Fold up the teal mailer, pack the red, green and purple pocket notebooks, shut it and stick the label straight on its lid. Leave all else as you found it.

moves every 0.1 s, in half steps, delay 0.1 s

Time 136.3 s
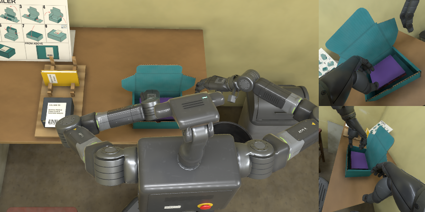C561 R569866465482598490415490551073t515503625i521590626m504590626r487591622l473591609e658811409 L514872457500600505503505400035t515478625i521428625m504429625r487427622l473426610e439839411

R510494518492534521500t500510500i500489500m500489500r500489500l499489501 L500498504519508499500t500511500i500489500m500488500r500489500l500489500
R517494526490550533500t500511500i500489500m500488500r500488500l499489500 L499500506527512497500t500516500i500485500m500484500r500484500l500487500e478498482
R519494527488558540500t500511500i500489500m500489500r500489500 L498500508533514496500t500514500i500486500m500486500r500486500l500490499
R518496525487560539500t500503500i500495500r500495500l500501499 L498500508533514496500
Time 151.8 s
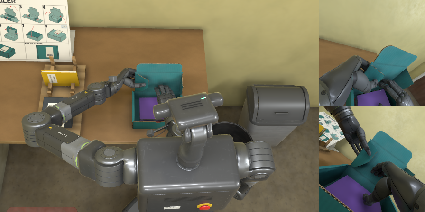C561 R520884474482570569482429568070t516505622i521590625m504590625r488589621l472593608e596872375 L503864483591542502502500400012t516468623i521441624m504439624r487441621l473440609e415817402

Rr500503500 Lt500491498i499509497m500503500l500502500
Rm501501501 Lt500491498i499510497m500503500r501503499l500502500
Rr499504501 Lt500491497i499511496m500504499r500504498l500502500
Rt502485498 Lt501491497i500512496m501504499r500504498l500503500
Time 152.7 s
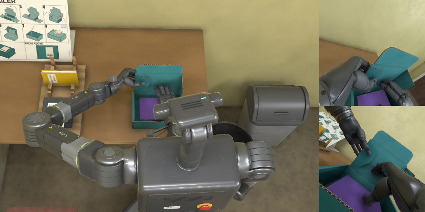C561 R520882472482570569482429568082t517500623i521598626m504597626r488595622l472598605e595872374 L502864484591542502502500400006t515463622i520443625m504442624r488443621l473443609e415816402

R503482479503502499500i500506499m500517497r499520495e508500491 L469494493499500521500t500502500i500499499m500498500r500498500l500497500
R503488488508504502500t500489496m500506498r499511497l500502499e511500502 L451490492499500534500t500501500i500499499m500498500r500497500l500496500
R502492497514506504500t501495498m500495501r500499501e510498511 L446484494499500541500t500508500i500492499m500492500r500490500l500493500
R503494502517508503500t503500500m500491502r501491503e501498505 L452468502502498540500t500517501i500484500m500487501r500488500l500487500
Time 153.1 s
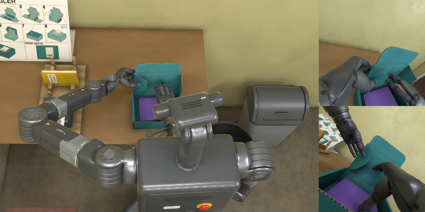C561 R520879470483567572484426566096t517479619i521605625m504615623r486619618l472604602e597872374 L494864482582557502502500400013t515467623i520439624m504439624r488439621l473439609e411800403

R503496502517508503500t501503501r501489503 L465454507504498537500t500517501i500484501m500486501r500490501l500487501
R503496502514506504500t502504502 L474450513505500535500t500511501m500490501r500489501l500488500
R503496502511504502500t499505502r500497501 L482458510504500528500l500492499
R502496501509504501500t497506503 L489466510503500523500i501500500r500495500l500495499
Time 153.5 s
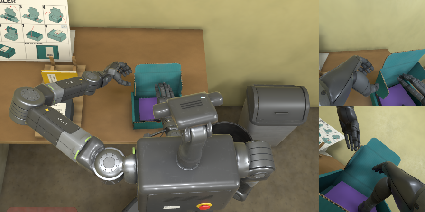C561 R520878470486559579489420558096t519482620i521604625m504607625r487608621l472604602e596871374 L486856484566575505503504400046t515484624i520422625m503424625r488425622l473424610e414777407

R502496501508504502500t496505503r500499500 L491470507502500520500
R502498501508504502500r500499500 L492466509503498518500e519450504
R503496502508504502500 L492466509503498518500e509466496
R501496503511506502500 L497458517503500527500e520458502
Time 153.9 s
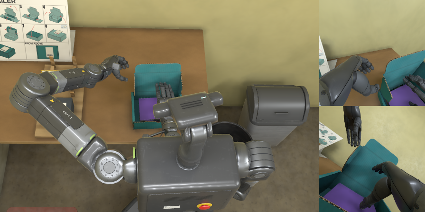C561 R520877471487555583491416554096t515487623i521604625m504607625r487607621l472604602e595872374 L484850486555583507504507400047t515484624i521423625m504423625r488422622l473420609e418767408

R501496505515508502500 L505446526504500537500e539438513
R503500511512506503500 L527442541502498540500e562436532
R503504515 L547450553500496539500e578450548
R503510515502500501500 L574466548499498534500e578480557
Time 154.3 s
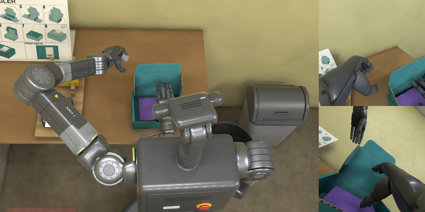C561 R520877473490547587495412547096t515487623i521604625m504607625r487607621l472604602e594871377 L485840492534594509503509400047t515484624i521423625m504423625r488422622l473420609e429755414

R501514510 L593476536497498528500e569508559
R501518503 L606488521497498521500e565526559
R502522501 L615494510497498517500e573528557
R502520501 L608496506496500514500
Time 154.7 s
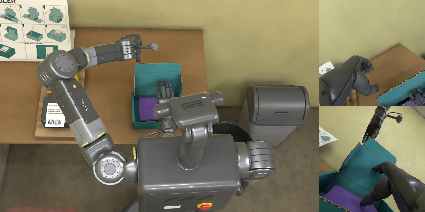C561 R520879474490547588495412546096t515494625i521604625m504607625r487607621l472604602e593871378 L503836499515599508502507400047t515484624i521423625m504423625r488422622l473420609e444758426

Rt501491498 L589498506496500511500
Rt501488497 L557498506
Rt501485496
Rt501483495
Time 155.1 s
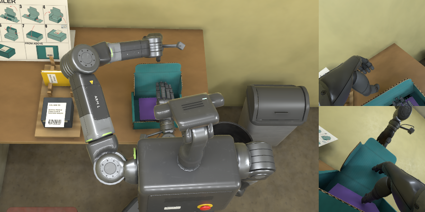C561 R520880474489547588495412547093t515497626i521604625m504607625r487607621l472604602e593872378 L519836500509599505502505400047t515484624i521423625m504423625r488422622l473420609e455759431

Rt501482494
Rt501481493 L499500502
Rt502480493
Rt502479492
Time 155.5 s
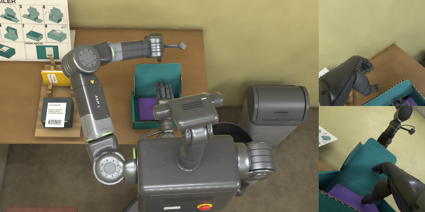C561 R520879474490547588495412547095t514495625i521604625m504607625r487607621l472604602e593871378 L519836500509599505502505400047t515484624i521423625m504423625r488422622l473420609e455759431

Rt502478491
Rt502477491 L503500488499498502500
R502516501t502476490 L504500470495496504500
Rt502475489 L508502456492494505500
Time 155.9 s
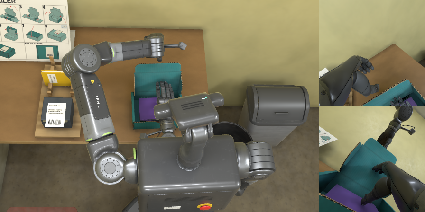C561 R520879474490547588495412546096t515494625i521604625m504606625r487607621l472604602e593871378 L519836498508600505503505400047t515484624i521423625m504423625r488422622l473420609e455758430

Rt502474489m499500500 L509504450488494505500e508482495
Rt502474488 L509508450489496503500e508484495
Rt502473488 L506514455490498501500t501504501
Rm499503500 L503522463488500500500t501506501
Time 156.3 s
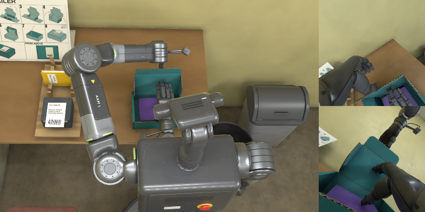C561 R520878474490545589495411545096t515492624i521604625m504604625r487607621l472604602e593871379 L520837488506600499507499400042t514479624i521423625m504423625r488422622l473420609e455755429

Rt503473487 L503526467487500499500t501508501
Rt503472487m499505500 L505534473482500499500t501510501
L503540479478500498500t501511501
Rm499507500 L505544484475500499500t501512501
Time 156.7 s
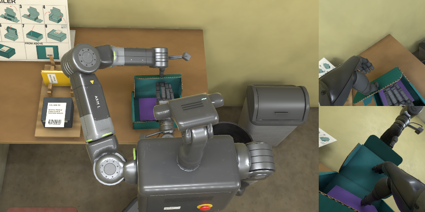C561 R520878474490544589495410544096t515492624i521604625m504603625r487606622l472604602e593871379 L520842481506599489507489401040t515478624i521423625m504423625r488422622l473420609e455758430

Rt503472487 L504544489478500498500t501513501
Rm499508500 L501546494479500499500t500511500e508528514
Rt503472487m499508500 L500544500484500500500e509524512
Rm499509500 L500538504488502500500t500505500
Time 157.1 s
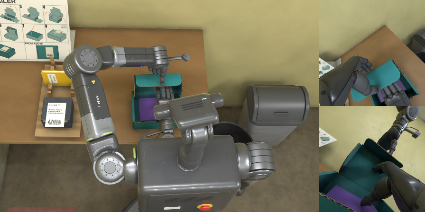C561 R520878474490545589495411545096t515491624i521604625m504604626r487607622l472604602e593871379 L521850479507596474507474404053t516490625i521422625m503422625r488422622l473420609e456763433

Rm499509499 L500534504t500493500i500503500m501502500r500506500l500506500
Rm499510499 L500522504496500500500t500485499i499506500m501504499
Rm499510498 Lt500477497i499510499m500506499r500503499
Lt500484498i500507499m500505499r500503499
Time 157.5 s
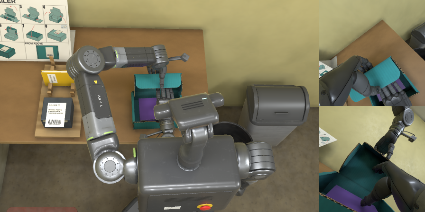C561 R520878474490545588495411545096t515492624i521604625m504604626r487607622l472604602e593871379 L521854479507595470506470405048t516486624i521423625m504423625r488424622l473425609e457766434

Rt504471486m499510497 L499508497t500497500i500502500m500502500r500501500
Rm499511497
Lm500501500
Rm499512498 Lt500501500
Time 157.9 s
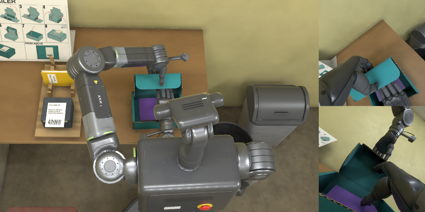C561 R520878474490545588495411545096t515492624i521604625m504604625r487607622l472604602e593871379 L521854479507595470506470405042t516480624i521424625m504423625r488424622l473426609e457766434

L501500503500500500500t500502500i500501500m500501500
Rm499513498
hold
Rm499513497
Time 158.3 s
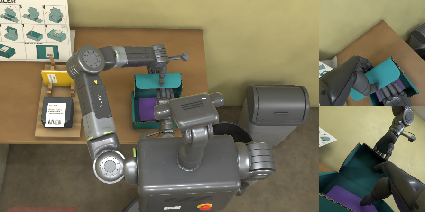C561 R520878474490546588495411545096t515492624i521604625m504605626r487607622l472604602e593871378 L521854480507595470506470405044t515482624i521423626m504423625r488424622l473426609e457766434

hold
L499500502
Rt504471486m500512497
R502520504
Rm500511498
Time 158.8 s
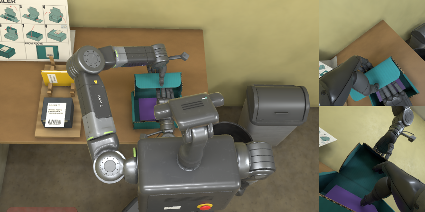C561 R520878474490546588495411546096t516492624i521604625m504608625r487607622l472604602e593871378 L521853480507595470506470405045t516482624i521423626m504422626r488424622l473426609e457766434

Rt503475489i500499500m500508498r500499500
R501514503t500499499i500494501m500495501r500494500l500496502 Li500501500m500501500r500501500
R500504500t499510500i500489501m500487501r500488500l500492504 Li500499500m500499500r500499500
R501488487497498498500t499511500i500493499m500486501r500488500 Lt500501500l500499500
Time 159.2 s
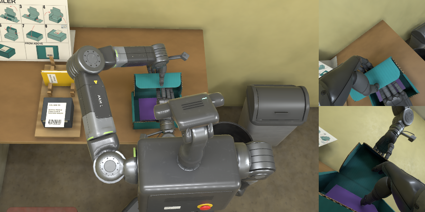C561 R520879474490547588495412546090t516495625i521596627m504604625r488600622l472600604e593871378 L521854480507595470506469405046t516483624i521423626m504422626r488424622l473426609e457766434

R505470464494492499500i500496498m500488500r500488500 Lt500501500i500498500m500498500r500498500l500498500
R514462436491486499500i500494499m500489500r500488500l500494503 Lt500501500i500498500r500498500l500497500
R523464421487482499500i500489500m500488500r500488500l500490503 Ll500498500
R539472418481476501500t500500498i500488500m500488500r500488500l500485503
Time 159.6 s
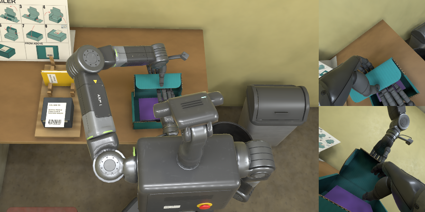C561 R522873463483553583490415552068t515505625i521587626m504588625r488585622l472592608e601871369 L521854480507595470506469405051t516486624i521421626m504421626r488422622l473423609e457766434

R555484426475468504500t500506499i500489500m500488500r500488500l500485501 Lt500498500
R571492442469462505500t500510500i500488500m500488500r500489500l500488500e643458489
R584496459466460503500t500511500i500495500m500490500r500495500l500491500e667432528
R594498483466458499500t500511500i500494500m500495500r500497500l500496500e677400567 L503504499t499497500
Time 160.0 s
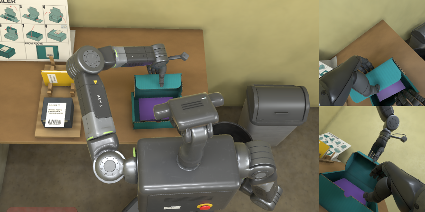C561 R535871450463567564477427564045t515513625i521573626m504573625r488572622l473575609e628863366 L521854480507595470506469405051t516487624i521420626m504421626r488421622l473423609e457766434

R602500504464456495500t500511500m500497500l500498500e674364591 L501512494498500499500
R598500518463456492500t500505499i500494499m500497499 L503516488496500500500
R587498521466462491500t500501500i500499500m500499500 L503518483496500500500t501496500
R575496523469468489500t500502500i500499500m500499500 L504516481496500500500
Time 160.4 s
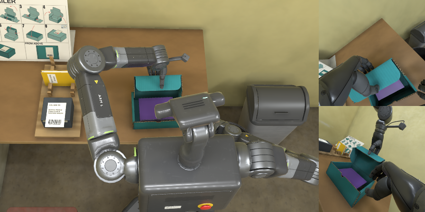C561 R554872450452581533454445569032t515522624i521568625m504569625r488571622l473573609e658834383 L522856478507594468506467406051t514486624i521420626m504420626r488421622l473423609e457767435

R552492522477474489500t501510498i500496499m500498499e542384562 L502514480
R529488522485480486500t500501500i501500500m499500500e518416557 L504510481498500499500t503496500
R514490520489484487500t500499500i500502500m500501500 L505510484
R511490520490484485500t499496501 L505510484
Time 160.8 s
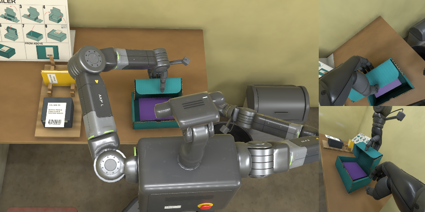C561 R562871454456589515439458567029t515525624i521568625m504569625r488571622l473573609e664815395 L522858475508594466506466406050t514485624i521420626m504420626r488421622l473423609e457768435

R509490519492484486500 L506510485504500500500t503497500
R508488518492484486500e490432552 L509508484509500501500
R507488516492484486500e486430552 L510508483512500500500t504496499
R507488516492484486500e480424553 L511508481513500501500i500501500
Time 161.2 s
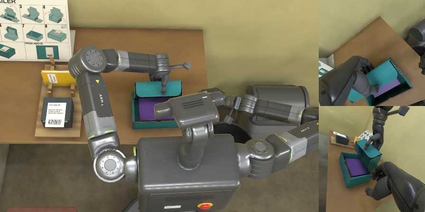C561 R565869458463593505428468561032t515523624i521570625m504570625r488571622l473573609e662801406 L524860473507595471506471405051t515486624i521420626m504419626r488421622l473423609e458767435

R510490518492486486500e474422552 L509508480513500501500e503504502
R509490519492488486500e475434543 L508506482513500501500e502510504
R509490519493486484500e481462528 L507506483512500500500t502496500m500502500e498514503
R508490514494484487500 L507506483512500500500i500502500
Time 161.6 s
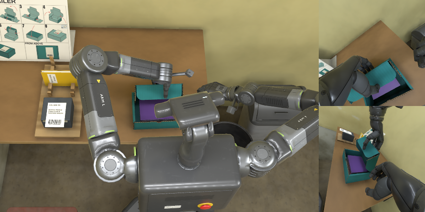C561 R567868462473596497420479556032t515523624i521570625m504570625r488571622l473573609e657788415 L525861470506598480507480402051t516485623i521419626m504419626r488421622l473423609e459768435

R506488513493484489500 L507508483512500500500
R506490513493488489500 L509510480516500500500m501503500
R505492512494490490500 L507514476521500501500i500502500r500501500
R505494508497492494500 L505518473525500501500t501495501e504532509
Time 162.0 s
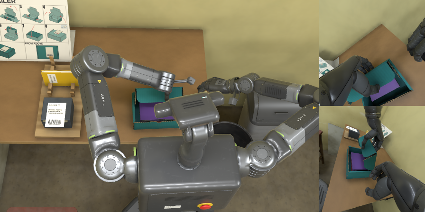C561 R569866464481598491413488548032t515523624i521570625m504570625r488571622l473573609e656789417 L526863467505599491507491401051t516486624i521420626m504419626r488421622l473423609e460769436

R501496503498496496500 L503520472525500501500m500503499e498546511
L502520473523500500500i500502500e501544510
L502520478521500501500e504542509
R499498497 L502520480518500501500t501495499e507546509
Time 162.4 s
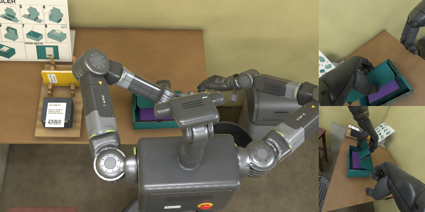C561 R569866465483598489412490547032t515523624i521570625m504570625r488571622l473573609e655789418 L527867463504599509507509401050t516485625i521421626m504420625r488421622l473423609e460777438

L503520483518500501500e507544509
L502522485516500500500e508546507
L501522487513500501500e507546504
L500522488510500499500e503544502
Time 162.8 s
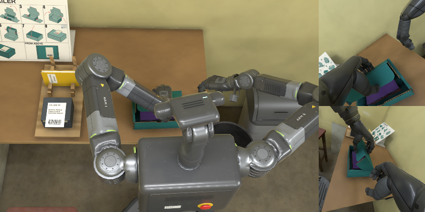C561 R570866465483598489412490547032t515523624i521570625m504570625r488571622l473573609e655789418 L527870461504598519507519402050t515486624i521421626m504420625r488421622l473423609e461786439

L501518491507500500500e497540501
L500516493505500499500t501494499i501501500m500502501e496534500
L499510497503500499500t501493499e498522499
hold
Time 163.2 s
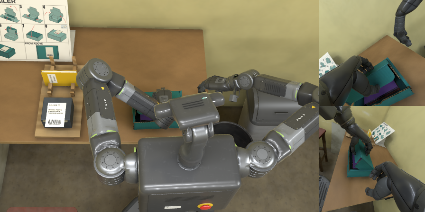C561 R570866465482598489412489547032t515523624i521570625m504570625r488571622l473573609e655789417 L527872460504597524506523403051t516486624i522421626m504420626r488421622l473423609e461792439

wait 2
Lt501493499
Li499500500
hold
R497496498
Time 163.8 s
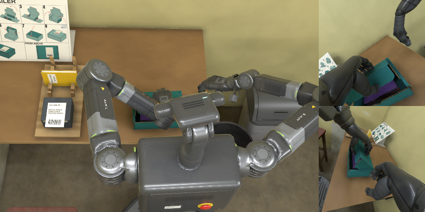C561 R570866465482598489412489547032t515523624i521570625m504570625r488571622l473573609e655789418 L527872460504597524506524403050t516485624i521420626m504420626r488421622l473423609e461792439

hold
hold
Lt501493500
hold
Lt501494500i500499500m500502500r500499500l500499500
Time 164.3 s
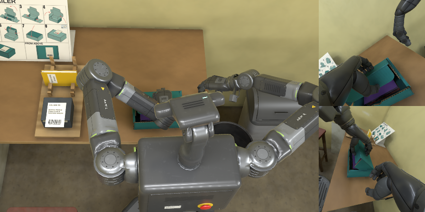C561 R569866465482598489412489547032t515523624i521570625m504570625r488571622l473573609e655789418 L527872460504597524506524403050t516485624i521420626m504420626r488421622l473423609e461792439

L500506500t501495500r500498500
L503512499496500500500t501496500m500501500l500499500e497520498
L505518499494500499500i500499500l500499500e495530497
L507520500494500499500t502496499m500502499e495532497
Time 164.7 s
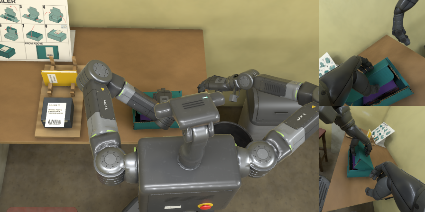C561 R569866465482598489412489547032t515523624i521570625m504570625r488571622l473573609e655789418 L528874460504597522506522403052t515486624i521419626m504418626r488420622l473422609e460794439

L505520499e499528497
R499498497 L503518495t503495499
L502520489500500500500
L502520485503500499500m501503501e502532497
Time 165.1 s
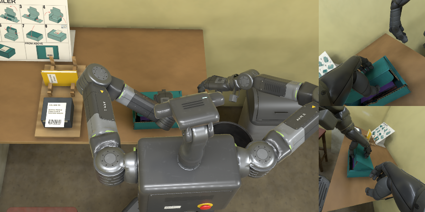C561 R569866464483598489412489547032t515523624i521570625m504570625r488571622l473573609e655789417 L529877459503597522507522403055t516488624i521418626m503417624r488419622l473422609e461799439

L503518483505500499500m501504501e499540495
L501514482504500498500t501493500m502505501e495538492
L501510487e499524495
Lt499494500m501503499r500503499l499498500e499510497
